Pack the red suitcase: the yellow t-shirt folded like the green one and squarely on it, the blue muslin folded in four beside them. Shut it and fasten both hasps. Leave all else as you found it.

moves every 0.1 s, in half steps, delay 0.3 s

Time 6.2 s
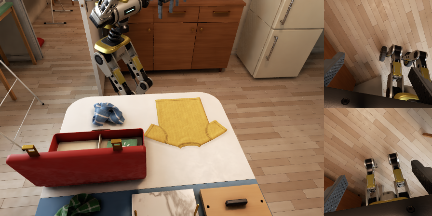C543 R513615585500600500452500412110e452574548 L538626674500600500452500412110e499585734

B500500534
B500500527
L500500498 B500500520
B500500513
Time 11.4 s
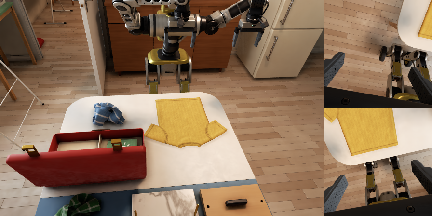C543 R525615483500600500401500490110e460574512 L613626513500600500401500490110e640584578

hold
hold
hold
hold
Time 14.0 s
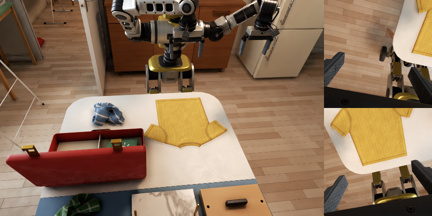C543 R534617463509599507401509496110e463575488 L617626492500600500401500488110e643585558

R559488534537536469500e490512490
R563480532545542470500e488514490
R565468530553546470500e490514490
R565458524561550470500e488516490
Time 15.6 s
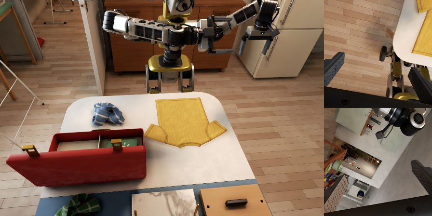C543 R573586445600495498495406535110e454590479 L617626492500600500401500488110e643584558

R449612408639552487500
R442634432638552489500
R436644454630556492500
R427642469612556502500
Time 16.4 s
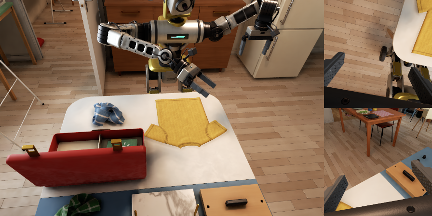C543 R550631414573545449450485415110e446601476 L617626492500600500401500488110e643584558

R418572513549540524500e494520496
R421564519543536523500e496518496
R425554523539534523500e494516498
R427546528537532523500e494518498
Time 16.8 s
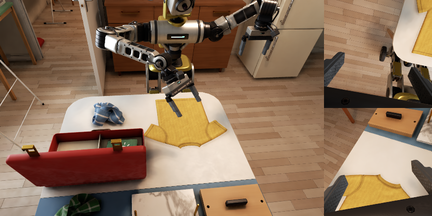C543 R532651415548577457424512436110e444606475 L617626492500600500401500488110e643584558

R433536530535530521500e496514498
R439530532531526519500e494512500
R447524530527522519500e496510500
R453518528523520517500e496510500
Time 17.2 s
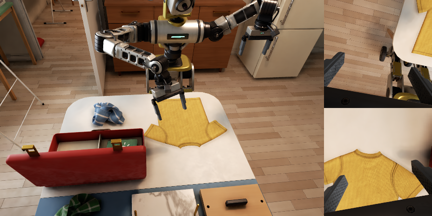C543 R516662420524593474409513461110e443610475 L617626492500600500401500488110e643584558

R459512527520518515500e496508500
R465510523518514513500e496510500
R473508519514510510500e500508498
R479506515510508508500e502502498
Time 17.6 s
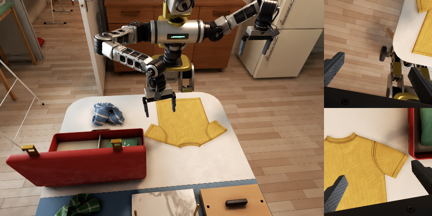C543 R505667427509599490402507479110e441612475 L617626492500600500401500488110e643584558

R488502510508506506500e500504500
R494500504e500502500
R498500502
hold
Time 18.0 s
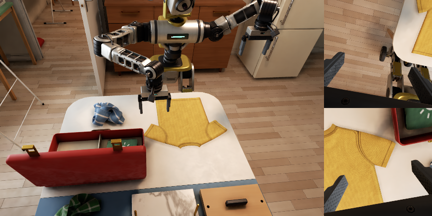C543 R499669431501600499401501488110e441613475 L617626492500600500401500488110e643584558

hold
hold
hold
L502504502500498502500
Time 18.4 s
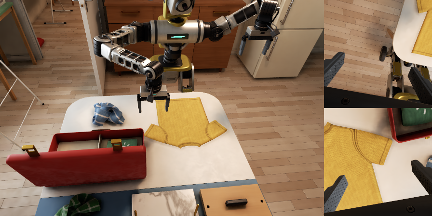C543 R499669431500600500401500488110e441613475 L617626492500600500401500488110e643584558

L506508504500496504500
L510512504500494508500
L510518506500494510500e514522512
L512524508500492514500e515528517
L510530510499490516500e518538515
L508536508501490518500e522548515
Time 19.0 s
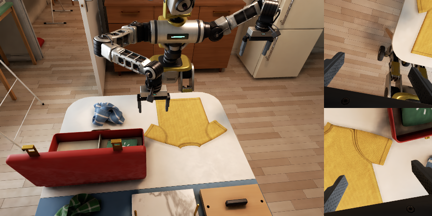C543 R499669431500600500401500488110e441613475 L618628493496600500401496485110e645588560

L502542508501490522500e522554513
L496548506501492526500e524566511
L486552504503494528500e522570501
L474556501505496528500e520576497
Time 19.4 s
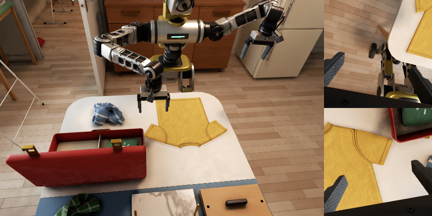C543 R499669431500600500401500488110e441613475 L620636495480598499405481477110e650598563

L462558499505500530500e516580487
L448558494507504530500e515584480
L434554490507506530500e511588464
L425546481507506530500e504590454
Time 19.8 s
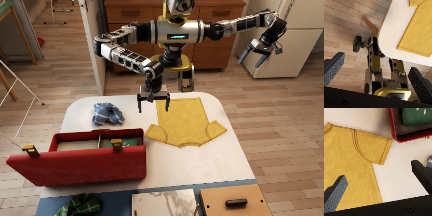C543 R499669431500600500401500488110e441613475 L616647495462593500411464473110e654615563

L421530467507502526500e496580440
L417518455507498522500e488572428
L410510453509498520500e481562417
L401504455509500516500e473552411
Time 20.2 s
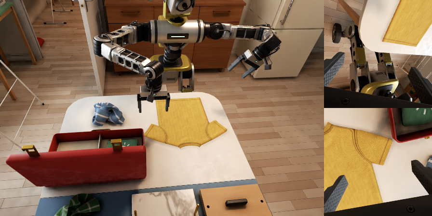C543 R499669431500600500401500488110e441613475 L599658491440580507422444474110e655634552

L393496458510504510500e463536399
L385492468510508506500e456526396
L381488478508512500500e448512394
L380486486506512494500e442492394
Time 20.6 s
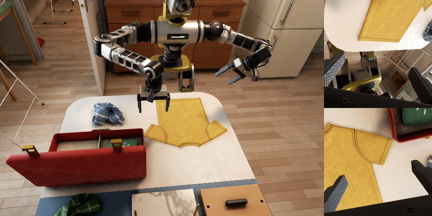C543 R499668431500600500401500488110e441613475 L580659482432572512428437470110e649646532

L382486496504512488500e437476400
L386490504503512484500e429468406
L394494512499512480500e423458413
L401500519497512476500e426444425
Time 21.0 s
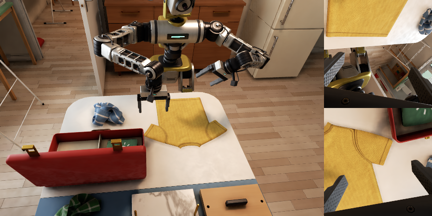C543 R499669431500600500401500488110e441613475 L554657478435572523424441472110e636645508

L411506523493510474500e422438435
L423510525491508472500e424438447
L435516526489506472500e423438457
L445520522487504472500e427436469
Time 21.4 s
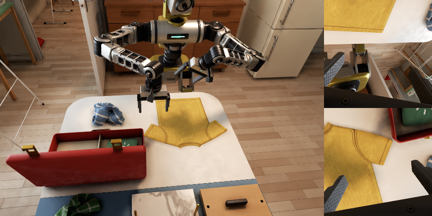C543 R499669431500600500401500488110e441613475 L531656481451582528413455480110e619633491

L455522518485502471500e429438478
L465524515483500473500e434442486
L474522511483500475500e440448492
L482524507485498477500e444458496
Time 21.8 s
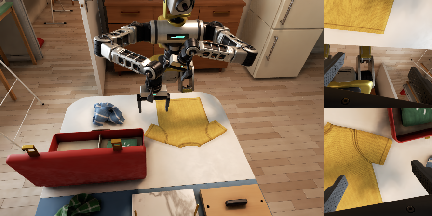C543 R499669431500600500401500488110e441614475 L518660486472593522404474487110e602620484

L488520504485498481500e452462500
L492518502487498484500e460466503
L494516500488500486500e464470505
L496512498490500490500e474476505
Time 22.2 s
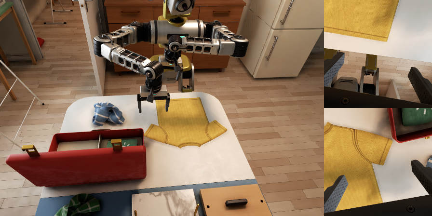C543 R499669431500600500401500488110e441613475 L512666488491599508401492489110e589609483

L498508500492498494500
hold
L500502500498500498500
L500500500
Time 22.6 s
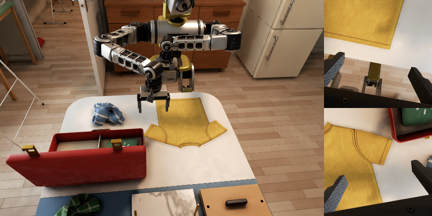C543 R499669431500600500401500488110e441613475 L511668488499600501401499488110e583604484

hold
hold
R500516500500500500487 L494514500500500500487
R500532500500500502471 L488530500500500500469
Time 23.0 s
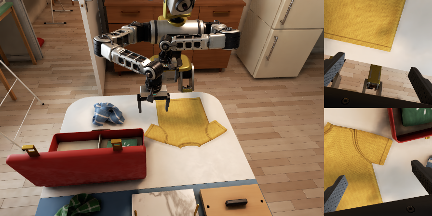C543 R499669431500600500401500488110e441613475 L511669488500600500401500488110e582604484

R498542500 L486540502
R500544500500500500479 L486544502500500502480
R500550500 L486548502
R498554500500500500480 L486552502500500500479
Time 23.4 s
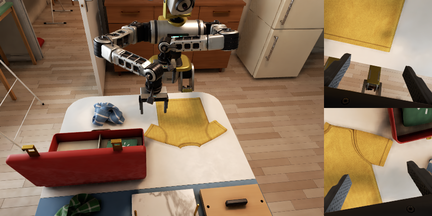C543 R499673431500600500401500488081e441616474 L509673488500600500401500488079e580607483

R498556500 L488556502
R500556500500500500496 L492556500500500500495
R502556500e506520496 L494556500e486524498
R500556500 L496554500
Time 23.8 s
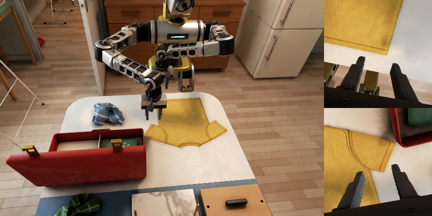C543 R498684431500600500401500488040e441621474 L506684489500600500401500488037e576613482

R498550500 L498550500
R500548500 L498548500
R502540500 L500542500
R500534500 L500534500
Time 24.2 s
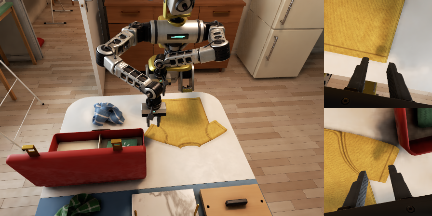C543 R498696431500600500401500488036e442626473 L505696489500600500401500488032e573619481

R500520500 L500520500
hold
hold
hold
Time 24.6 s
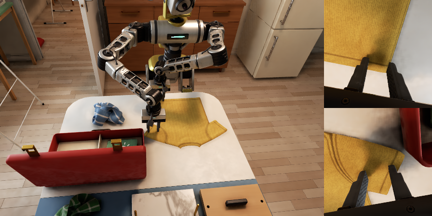C543 R498705431500600500401500488036e443630473 L505705489500600500401500488032e572624481

L500500500
R500502500 L500502500
R500506500 L500506500
R500506500 L500506500
R500506500 L500506500
hold
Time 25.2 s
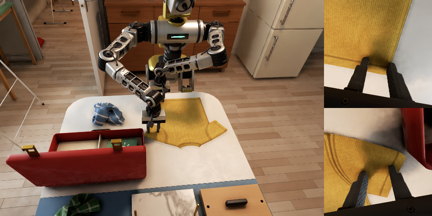C543 R499705431500600500401500488036e443630473 L505705489500600500401500488032e572624481

R500506500
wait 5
R500508500500500500495 L502506500502500502496
R502506500
R504506500500500500492 L504504500500500500496
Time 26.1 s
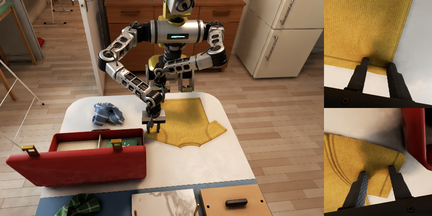C543 R499706431500600500401500488036e443631473 L505705489500600500401500488032e572624481

R506506500 L506506500
R506506502500500500496 L506506500500500500496
R506506502 L508504500
R506508502502500500495 L506506500500500500496
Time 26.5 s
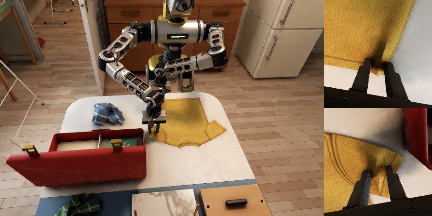C543 R499705431500600500401500488027e444631472 L506705489500600500401500488024e572624481

R506508502 L506506500
R506508502500500500495 L506506500500500500496
R506508502 L508506500
R506508502500500500496 L506506502500502500497
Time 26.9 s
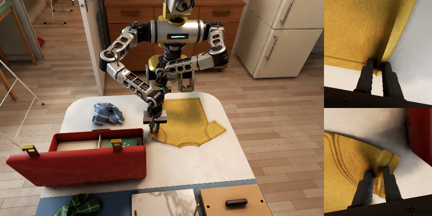C543 R500706431499600500401499489018e445631472 L506705489499600500401499488016e573624481

R508508502 L508504502
R506506502502498500497 L508506500500500498497
R506506502
hold
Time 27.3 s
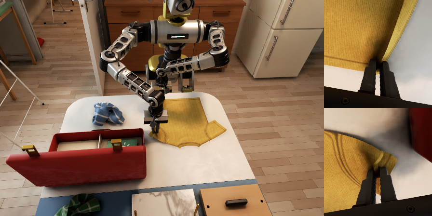C543 R501706431499600499401499489009e445631472 L507705489499600500401499489009e574624481

R504508500
hold
hold
L504506500
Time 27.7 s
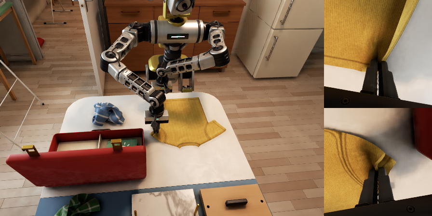C543 R502706431499600500401499488004e446631472 L508705489500600500401500488005e574624481

hold
L504506500502500500500
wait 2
R500506502 L504506498
hold
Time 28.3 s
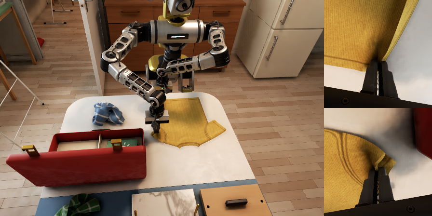C543 R502705431499600500401499488004e446631472 L508705489499600500401499488005e575624481

R500508500
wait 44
R502490502500502502500 L504498500498500504500
R506474502500502506500 L506492500496500512500
R514460500498500508500 L506486500497500516500
R518458503498500510500 L508482500497500516500
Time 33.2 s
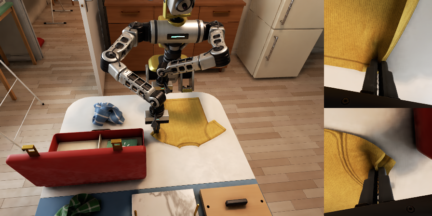C543 R502705431499600500401499488004e446631472 L508705489498600500401498488005e576624481

R522462503500500510500 L508484500497500516500
R528464503500500510500 L510486500497500518500
R534468505500500510500 L514486502499500518500
R538472505498500510500 L516488503499500518500
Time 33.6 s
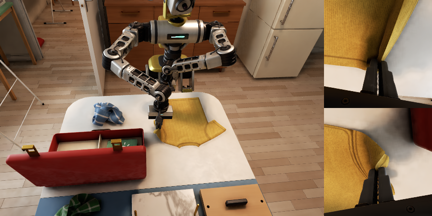C543 R506696432492600499401492489004e451626470 L510702489486599498402486489004e584622481

R540476503498500510500 L514490502497500516500
R544480503500500510500e556484494 L516492503497500516500
R546486506500500508500 L518494503499500518500
R546492506498500510500 L518496503499500518500e552502514
